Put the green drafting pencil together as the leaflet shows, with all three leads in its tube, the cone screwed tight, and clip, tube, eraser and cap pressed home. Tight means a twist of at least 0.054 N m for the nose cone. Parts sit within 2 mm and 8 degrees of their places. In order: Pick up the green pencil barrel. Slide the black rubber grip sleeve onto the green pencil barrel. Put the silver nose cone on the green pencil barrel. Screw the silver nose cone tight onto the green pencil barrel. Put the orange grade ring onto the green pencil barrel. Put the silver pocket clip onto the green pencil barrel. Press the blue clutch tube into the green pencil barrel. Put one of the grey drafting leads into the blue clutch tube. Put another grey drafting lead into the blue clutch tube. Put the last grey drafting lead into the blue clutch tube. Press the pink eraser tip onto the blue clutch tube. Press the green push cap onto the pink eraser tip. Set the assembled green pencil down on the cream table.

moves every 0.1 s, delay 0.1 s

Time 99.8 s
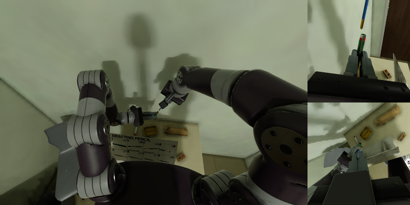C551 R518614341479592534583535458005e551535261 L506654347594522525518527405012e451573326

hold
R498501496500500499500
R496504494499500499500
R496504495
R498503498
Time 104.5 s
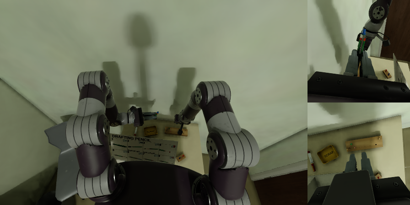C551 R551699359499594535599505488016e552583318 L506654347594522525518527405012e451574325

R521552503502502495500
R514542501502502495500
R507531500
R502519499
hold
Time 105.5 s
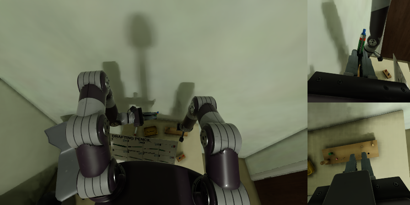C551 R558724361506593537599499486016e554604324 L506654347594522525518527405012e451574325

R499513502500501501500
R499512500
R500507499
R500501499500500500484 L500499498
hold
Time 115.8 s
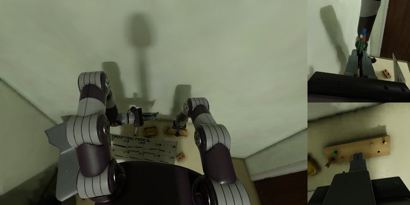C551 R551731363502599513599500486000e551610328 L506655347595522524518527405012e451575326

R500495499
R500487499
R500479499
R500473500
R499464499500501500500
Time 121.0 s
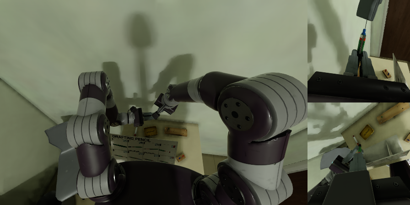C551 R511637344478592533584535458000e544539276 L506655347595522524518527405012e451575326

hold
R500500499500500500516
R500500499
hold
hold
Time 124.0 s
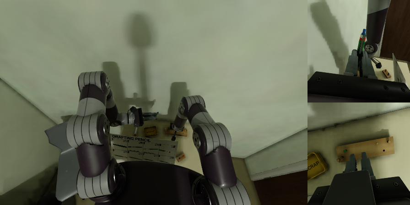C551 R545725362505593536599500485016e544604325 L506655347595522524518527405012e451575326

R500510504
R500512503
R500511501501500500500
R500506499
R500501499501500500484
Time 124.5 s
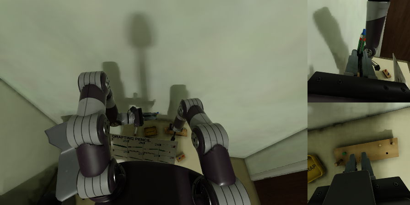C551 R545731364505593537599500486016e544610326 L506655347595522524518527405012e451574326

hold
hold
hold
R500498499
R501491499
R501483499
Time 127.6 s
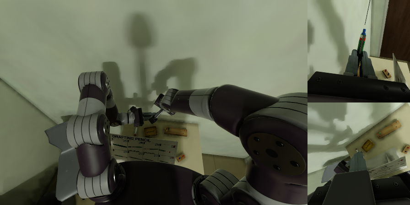C551 R515626342492584554584535458000e547537263 L506655347595522524518527405012e451575326

R498502498
R498503499501500500500
R499503499
R500503499
R500503499
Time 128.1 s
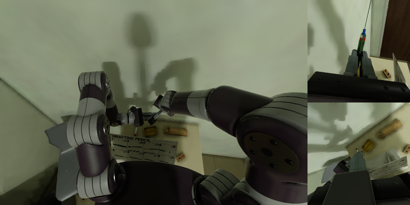C551 R514628342492584554584535458000e546538263 L506655347595522524518527405012e451575326

R500503499e497499504
R499503499e497499504
R499503500e498501503
R499503500e498502502
R500501499e499501501
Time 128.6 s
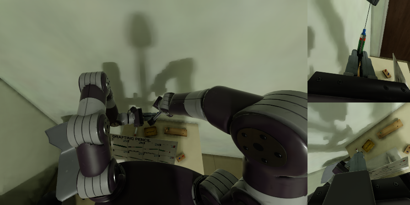C551 R513630343492584554584535458000e545539265 L506656347595522524518527405012e451575326

Re499500500
hold
hold
R499507500
R497514502
R496515502
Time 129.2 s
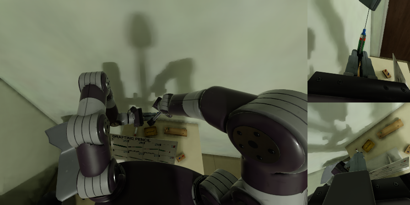C551 R512633344492584554584535458000e544540267 L506656347595522524518527405012e451575327

R496512501
R498507500
hold
hold
R500499498500500500516
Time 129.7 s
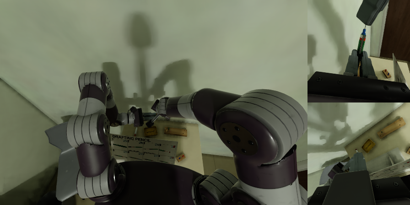C551 R511637344492584554584535458000e542542269 L506656347595522524518527405012e451575327

hold
hold
R501499499
R502499499500501501500
R504497499498505504500
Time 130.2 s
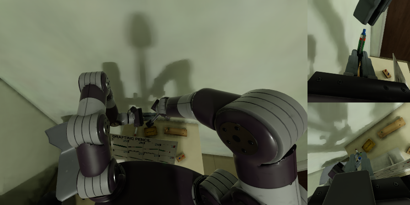C551 R511637344492584554583535457016e542542269 L506656347595522524518527405012e451575326

R508497500495512508500
R512505503491522514497
R513515507488532519500
R515521509486539520500
R517526510485542520500
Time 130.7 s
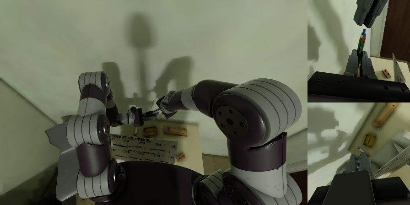C551 R517642347491590542543542420013e542542278 L506656347595522524518527405012e451575327

R518536509485543518500
R518546508485543514500
R517557507486538509500
R516564507487532506500
R516568506489530504500
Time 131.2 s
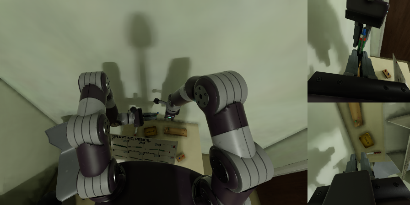C551 R526669353492597522469518407013e540557301 L506656347594522524518527405012e451575326

R516568506490530502500
R515567506490530501500
R515566506490529500500
R514563505491527499500
R513559505493523498500
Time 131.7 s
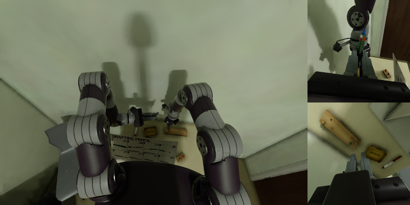C551 R534705357498600503424500435013e541587321 L506656347594522524518527405012e451575326

R510549505496515498500
R508540506499508499500
R506536507
R505534507
R504529506501500499500
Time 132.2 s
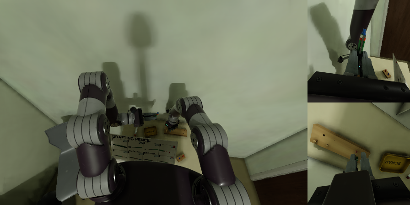C551 R538728361499600499415499448013e543611327 L506656347595522524518527405012e451575326

R503523504
R502512503
hold
hold
hold
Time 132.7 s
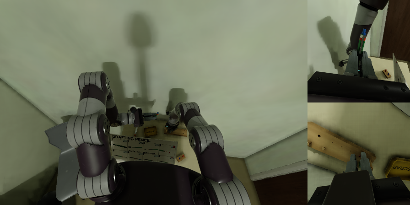C551 R538735362500600499415500448013e543618327 L506656347595522524518527405012e451575326

R500503498502500501500
R501508498
R501509497502499501500
R500507499
R500504499
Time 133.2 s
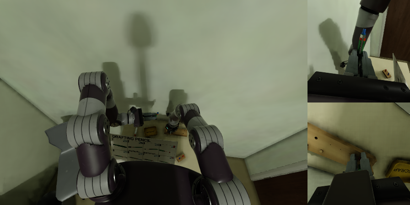C551 R538738362499600502415500447013e543620326 L506656347595522524518527405012e451575326

R500501499500500500493
hold
hold
hold
R501497499500500500497
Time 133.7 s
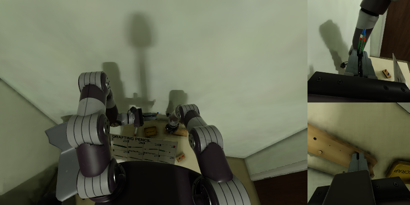C551 R538739362499600502415500447005e543621326 L506656347595522524518527405012e451575326

R501489499
R500478499
R498465498500500500507
R495454495500500500500
R493443495500498500500
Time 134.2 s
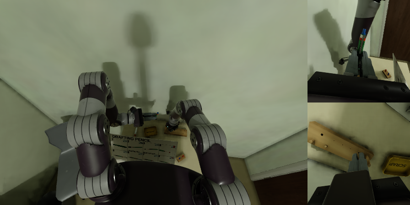C551 R537725361499600503415500447005e542607326 L506656347595522524518527405012e451575326

R493436495501493500500
R496433497504480499500
R498433499506467499500
R499433501508460498500
R500433502510457496500
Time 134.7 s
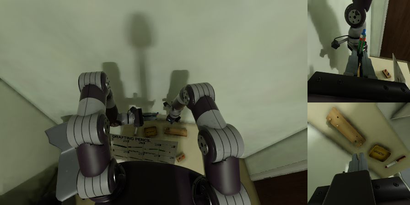C551 R535690360497599513445509417005e543575315 L506656347595522524518527405012e451575326

R501433502510456494500
R500432501510456493500
R498432500510456492500
R495434497510455491500
R485440488508455492500
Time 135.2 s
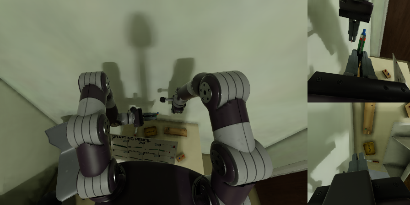C551 R534654360494595529524530408005e546551295 L506656347595522524518527405012e451575326

R473447479506454495500
R464458470503456499500
R460469467501461501500
R465480471500470502500
R473489479500478503500
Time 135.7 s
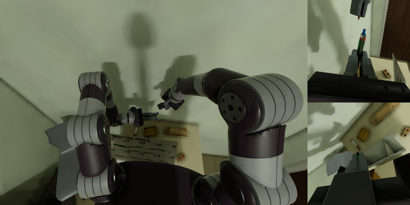C551 R517635347477594526579534449005e546541278 L506656347595522524518527405012e451575327

R483500490500487502500
R491508498
R497508500
hold
hold
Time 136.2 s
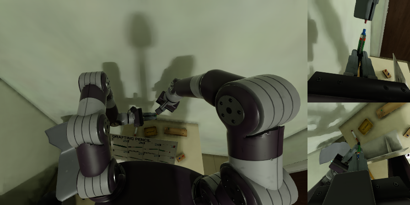C551 R512637345472593523584535458005e545542278 L506656347595522524518527405012e451575326

hold
R498501498499499500500e499507500 Le501501496
R496503499498499499500
R496504499
R498503500
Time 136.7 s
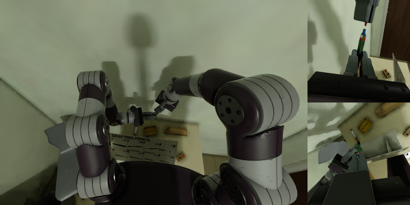C551 R511636345473594521584533458005e544542279 L506654347595522524518527405012e451573325

R499503499
R500502499
hold
hold
hold
R500502499
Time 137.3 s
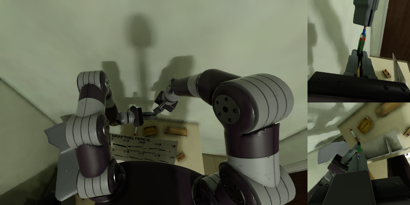C551 R511637345473594521584534458005e544542280 L506654347595522524518527405012e451573325

R500503499
R499503500
R499502499
R500501499
hold
hold
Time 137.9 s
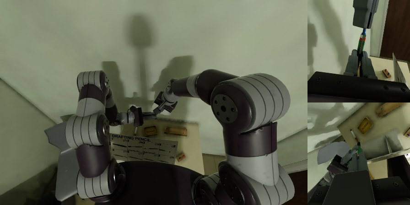C551 R510638345473594521584534458005e544543281 L506654347594522524518527405012e451573325

R500501499500500500514
R500501499500500500510
hold
hold
R504495500501501500505
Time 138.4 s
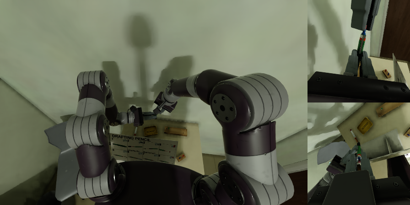C551 R510639345473594521584533458015e543543281 L506654347595522524518527405012e451573325

R510488502501501499500
R519492513502500496500
R530507530504500492500
R538522543506501490500
R541531547506501489500
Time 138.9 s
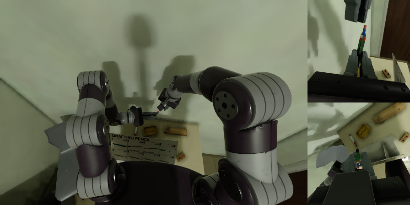C551 R520639355481595525586529459020e545545288 L506654347595522524518527405012e451573326

R536541541505500489500
R527553529502499490500
R517563516500498491500
R509568505498497493500
R503570498496496495500
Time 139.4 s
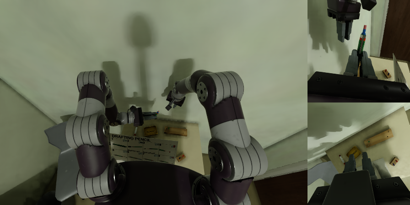C551 R534666371496596527591514461020e544564308 L506654347594522524518527405012e451573325

R501570496495496496500
R501570496495496496500
R501570496495496497500
R501565496496496497500
R500555496497497498500
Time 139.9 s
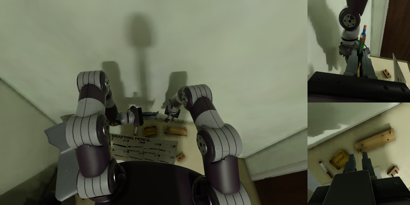C551 R535703370502599516594504467020e540593322 L506654347594522524518527405012e451573325

R500546497499498499500
R500540498
R500535498
R500528498
R500519498
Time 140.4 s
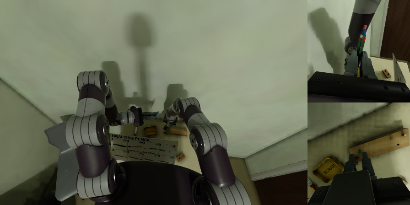C551 R535726369503599514595501469020e539612325 L506654347595522524518527405012e451573325

R499508499
R499501499500500500500
R500499499
hold
R502502500
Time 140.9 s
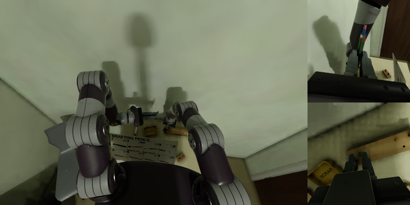C551 R535730369503599514595501469020e539614325 L506654347595522524518527405012e451573325

R503507503499501499500
R503511503
R502512501
R501509499
hold
